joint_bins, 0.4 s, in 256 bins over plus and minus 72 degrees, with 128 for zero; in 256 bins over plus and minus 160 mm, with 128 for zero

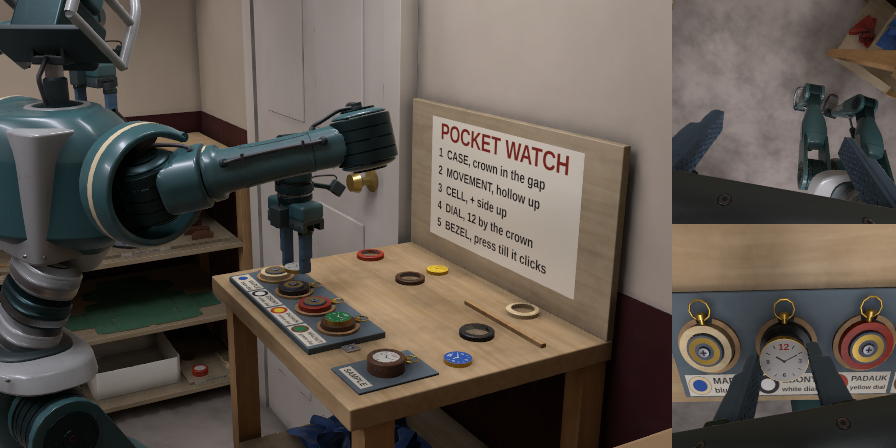R joints 108 46 -112 122 -84 76 -101, 375 -165 68, 0 0 -100, -10 -99 0, 43. L joints 13 116 23 125 -48 102 -138, 264 322 289, 0 0 -100, 0 -100 0, 110. Torso joints 367. Base. Camera -551 -1231 564, 67 69 -29, 72 -70 -1

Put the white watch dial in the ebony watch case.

124 128 126 130 122 125 130 74 128 128 128 128 128 128 128 255 128 128 128 128
